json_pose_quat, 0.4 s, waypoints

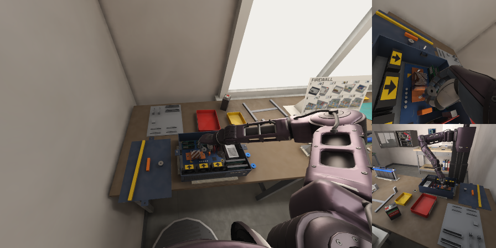R 445 -183 87, 0 0 -100, 70 71 0, 18, tips 13 24 104, 20 55 105, 5 53 105, -8 36 47, -18 35 43. Base. Head -12 48. Camera 128 -20 663, 65 -14 -74, -21 -98 0
{"arm": {"position": [0.445, -0.183, 0.087], "rotation": [0.000, -0.380, -0.925, 0.001], "gripper": 0.018, "thumb": [0.013, 0.024, 0.104], "index": [0.020, 0.055, 0.105], "middle": [0.005, 0.053, 0.105], "ring": [-0.008, 0.036, 0.047], "little": [-0.018, 0.035, 0.043]}, "base": [0.000, 0.000, 0.000], "head": [-0.211, 0.837]}

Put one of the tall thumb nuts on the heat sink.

{"arm": {"position": [0.447, -0.184, 0.081], "gripper": 0.003, "thumb": [0.014, 0.039, 0.099], "index": [0.019, 0.046, 0.103], "middle": [0.005, 0.047, 0.102], "ring": [-0.009, 0.035, 0.047]}, "base": [0.000, 0.000, 0.001]}
